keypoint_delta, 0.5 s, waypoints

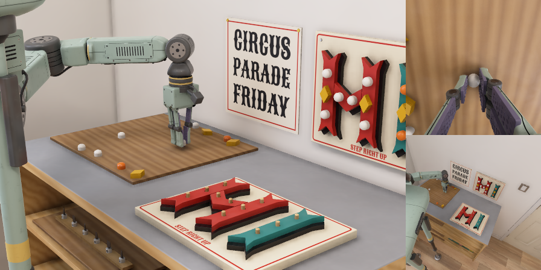R -63 518 1633, 0 100 0, -79 0 -61, 19. Base. Camera 556, 0 30 95, 100 1 0

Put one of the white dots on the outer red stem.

R516434444494499495507499506 B500500500
